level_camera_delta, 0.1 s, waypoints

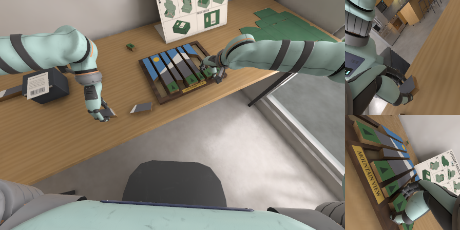R 160 408 392, 19 97 14, -61 1 79, 43, tips 13 13 104, 20 67 105, 6 69 106. L -244 371 176, 0 100 0, -16 0 99, 25, tips 12 -21 105, 21 -58 106, 5 -59 105. Base. Camera 1238, -1 91 41, 100 1 0

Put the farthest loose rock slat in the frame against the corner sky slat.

R500500500500500500513t500491500i500505500m500503500 L500500500500499500485t501483495i499509498m500507497 B500500499
